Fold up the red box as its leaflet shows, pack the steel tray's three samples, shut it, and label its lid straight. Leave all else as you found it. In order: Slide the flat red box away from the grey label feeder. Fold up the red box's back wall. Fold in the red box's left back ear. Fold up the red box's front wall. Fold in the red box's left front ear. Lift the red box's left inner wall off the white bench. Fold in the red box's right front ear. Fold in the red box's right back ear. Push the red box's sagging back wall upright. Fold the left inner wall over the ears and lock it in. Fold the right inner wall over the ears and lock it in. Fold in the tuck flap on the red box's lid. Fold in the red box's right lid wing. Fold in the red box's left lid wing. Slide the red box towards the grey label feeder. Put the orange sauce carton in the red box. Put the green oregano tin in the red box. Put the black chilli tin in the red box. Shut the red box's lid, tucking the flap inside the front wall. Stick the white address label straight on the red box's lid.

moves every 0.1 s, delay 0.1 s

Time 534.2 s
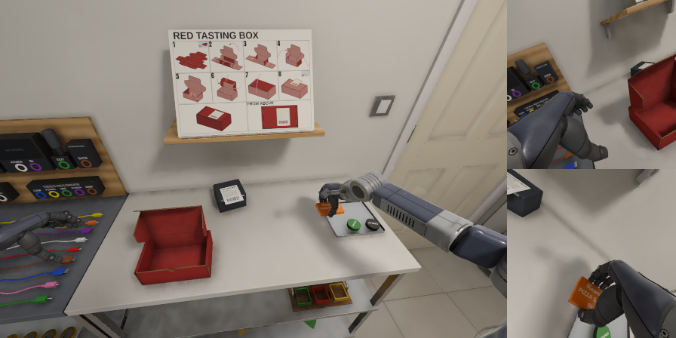C536 R562639382500600504483496599050t515512625i521577625m504577625r487577622l473573610e611579290 L378615332533592521506520402080t515500625i521406625m504406625r487406622l473406607e392617240 E493536

R452495473499501501500e493500510
R452497473e489502514
R452499472499501500500e487503516
R452500472e482507519
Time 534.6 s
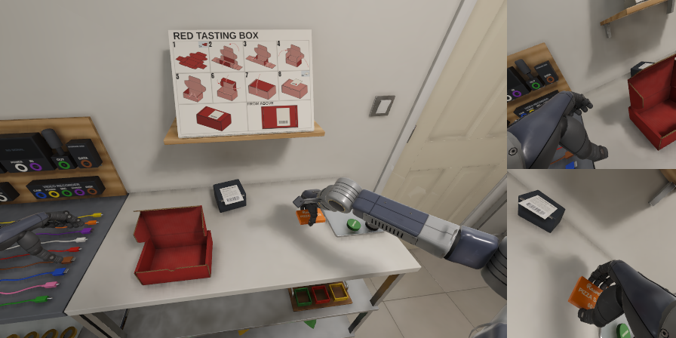C536 R541637371499600503485496599050t515512625i521577625m504577625r487577622l473573610e607581295 L378615332533592521506520402080t515500625i521406625m504406625r487406622l473406607e392617240 E493536

R452500472500501500500e480508520
R452499472500501500500e475507523
R452499472499501500500e470506525
R452500473e466507525
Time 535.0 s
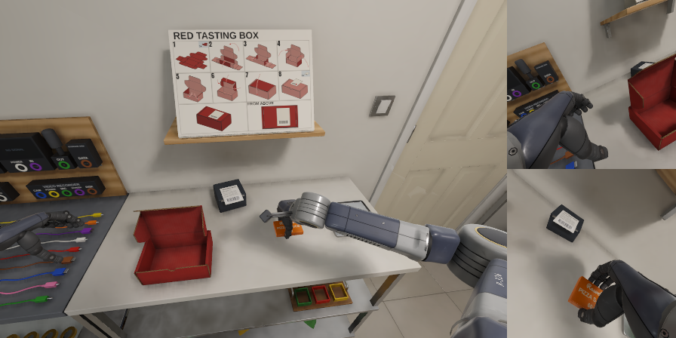C536 R519637358500600503486497599050t515512625i521577625m504577625r487577622l473573610e596584305 L378615332533592521506520402080t515500625i521406625m504406625r487406622l473406607e392617240 E493536

R452500473500501500500e462507524
R453499472500501500500e458506523
R453499472499501500500e454506521
R453500472499501500500e451506518
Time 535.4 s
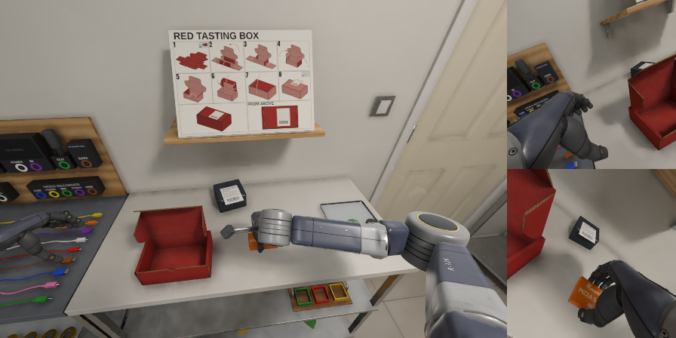C536 R498637346500600503488497599050t515512625i521577625m504577625r487577622l473573610e578587315 L378615332533592521506520402080t515500625i521406625m504406625r487406622l473406607e392617240 E493536

R453499472500501500500e449505514
R453499473e446504510
R452500477500501500500e445502507
R449500482500501501500e444499503
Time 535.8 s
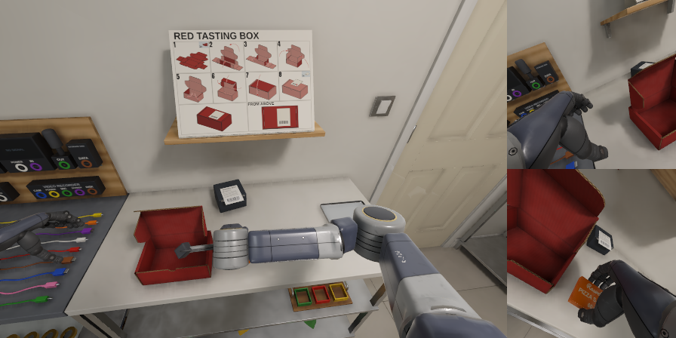C536 R474637333500600502490498599050t515512625i521577625m504577625r487577622l473573610e554588319 L378615332533592521506520402080t515500625i521406625m504406625r487406622l473406607e393617240 E493536

R447500488500501501500e444498498
R448501495e447497494
R451502502e452496491
R462503518e465495492
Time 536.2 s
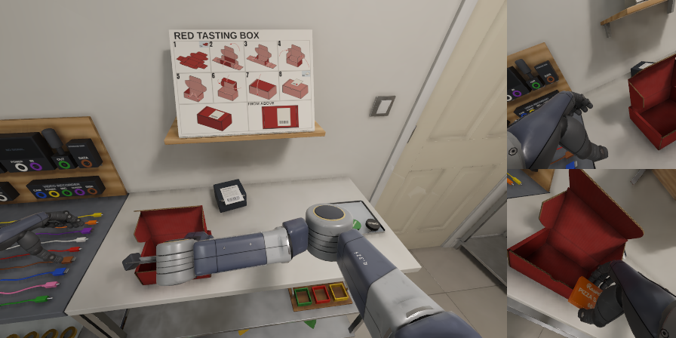C536 R453638331500600502491498600050t515512625i521577625m504577625r487577622l473573610e531587317 L378615332534592521506520402080t515500625i521406625m504406625r487406622l473406607e393617240 E493536

R479505538500500501500e483495496
R494505539
R501502521
hold
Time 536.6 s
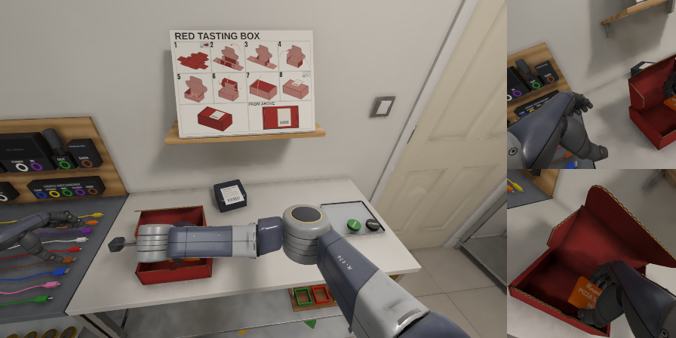C536 R444641344500600501491499600050t515512625i521577625m504577625r487577622l473573610e526586316 L378615332533592521506520402080t515500625i521406625m504406625r487406622l473406607e393617240 E493536

R502498500
hold
R501509500t499514498i500494499r501498500
R500526500500501500500
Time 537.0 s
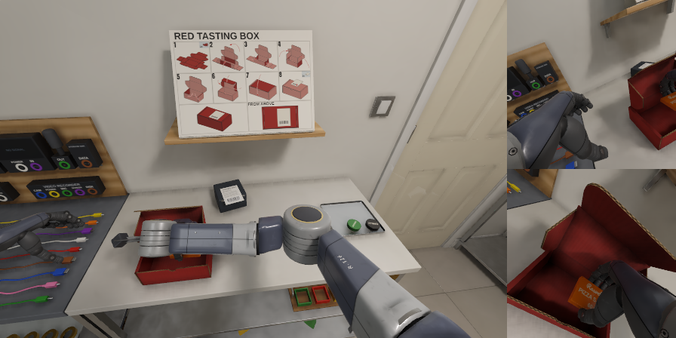C536 R444641344499600502491498600050t515512625i521577625m504577625r487577622l473573610e526587316 L378615332534592521506520402080t515500625i521406625m504406625r487406622l473406607e393617240 E493536

R500536500
R500535499e495513493
R501528499
R502519499
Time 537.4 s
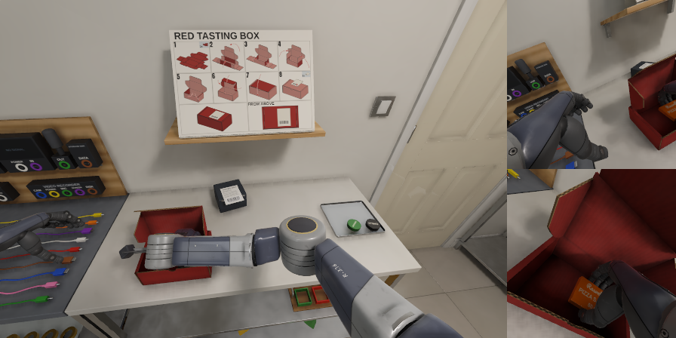C536 R444656344500600501492499600050t515512624i521577625m504577625r488578622l473573610e525593313 L378615332534592521506520402080t515500625i521406625m504406625r487406622l473406607e393617240 E493536

R502511499
R501504499
hold
hold
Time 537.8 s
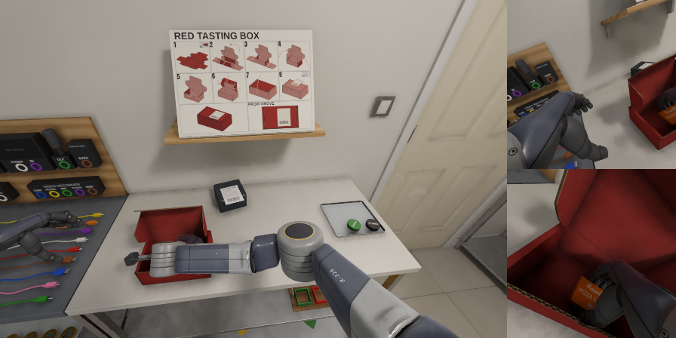C536 R444660344500600502492498600052t515510624i521577625m504577625r488578622l473573610e524594312 L378615332534592521506520402080t515500625i521406625m504406625r487406622l473406607e393617240 E493536

Rt500507500i500497500m500498500r500499500
Rt500499500i500499500m500499500r500499500
R501500499500500500500t500498500i500502500m500502500r500502500l500502500
Rt500498500i500503500m500503500r500503500l500503500
Rt500497500i500504500m500504500r500505500l500505500
R501499499t500496500i500505500m500506500r500507500l500507500
Rl500508500
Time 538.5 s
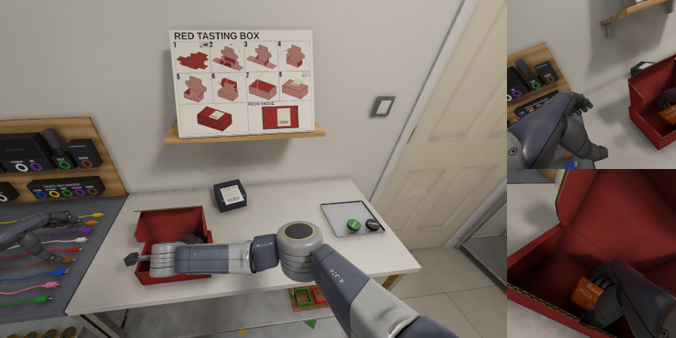C536 R444660344500600502492498600060t515508624i521582625m504583625r488584622l473580610e524594312 L378615332534592521506520402080t515500625i521406625m504406625r487406622l473406607e393617240 E493536

Ri500503500l500506500
Rt501500500l500504500
Rt500501500l500504500
Rt500502500
Rt500502500
R501491499
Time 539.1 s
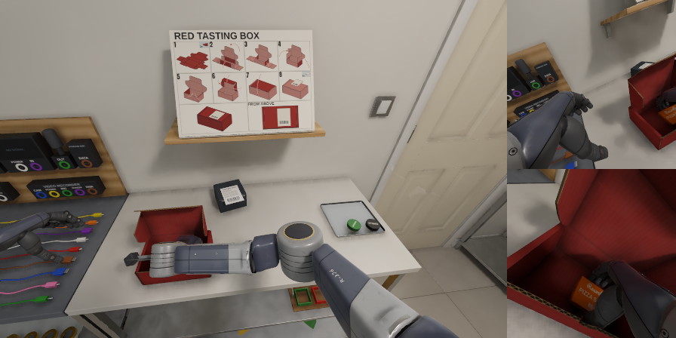C536 R444660344500600502492498600062t515508624i521584625m504585625r488586622l473587610e524594312 L378615332534592521506520402080t515500625i521406625m504406625r487406622l473406607e393617240 E493536

R501478500
R501464499e502484508
R501452496e501479509
R504456482e502483507
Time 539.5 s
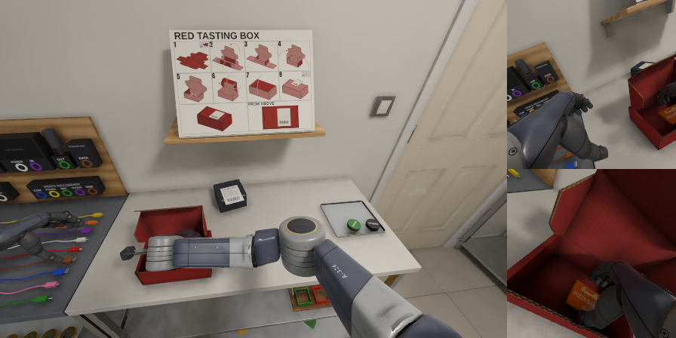C536 R444648344500600502492498600061t515508624i521584625m504585625r488586622l473587610e526588315 L378615332534592521506520402080t515500625i521406625m504406625r487406622l473406607e393617240 E493536

R508474461e502494503
R521488459e513502504
R539495476e531506507
R552498493e547505509
